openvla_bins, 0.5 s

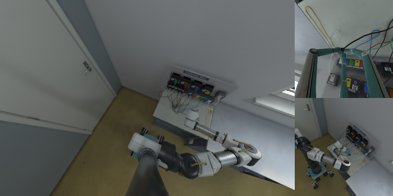R 513 171 1038, 53 13 84, -37 -85 36, 4, tips 0 -17 197, 3 2 199, -4 2 200. Base. Camera 1937, -1 -42 -91

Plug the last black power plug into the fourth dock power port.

137 94 118 131 98 61 81 128 128 128 128 128 128 128 128 128 128 128 128
